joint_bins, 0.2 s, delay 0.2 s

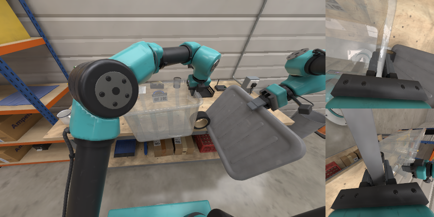R joints 22 0 98 26 92 -24, 378 -418 1211, 2 74 -68, -2 68 74, 22. L joints -43 41 69 152 -70 51, 541 -213 1200, 33 -2 -94, 1 -100 3, 14. Camera 54 -6 1510, 76 -6 -65, -8 -100 0

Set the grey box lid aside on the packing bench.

121 140 117 129 124 133 1 135 137 111 129 124 117 1
